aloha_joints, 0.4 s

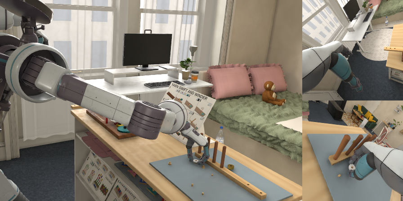R joints 81 71 -76 101 40 -84 105, 670 -568 30, 0 0 -100, 37 -93 0, 23, tips 21 35 154, 34 78 154, 9 78 154. L joints 71 119 -40 130 80 -67 61, 453 576 382, 0 0 -100, -82 -57 0, 119, tips 21 14 152, 30 -130 154, 6 -130 154. Torso joints 486. Base. Camera -526 -1398 755, 68 67 -29, 71 -70 7
[1.235, 2.074, -0.694, 2.270, 1.403, -1.166, 1.070, 1.00, 0.021, 0.014, 0.152, 0.030, -0.130, 0.154, 0.006, -0.130, 0.154, 1.407, 1.246, -1.321, 1.770, 0.704, -1.471, 1.833, 0.19, 0.021, 0.035, 0.154, 0.034, 0.078, 0.154, 0.009, 0.078, 0.154, 0.486, 0.000, 0.000, 0.000]

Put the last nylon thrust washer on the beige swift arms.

[1.235, 2.075, -0.693, 2.271, 1.404, -1.166, 1.070, 1.00, 0.021, 0.014, 0.152, 0.030, -0.130, 0.154, 0.006, -0.130, 0.154, 1.410, 1.248, -1.318, 1.775, 0.702, -1.480, 1.831, 0.06, 0.021, 0.041, 0.152, 0.034, 0.075, 0.154, 0.009, 0.076, 0.154, 0.486, 0.000, 0.000, 0.000]
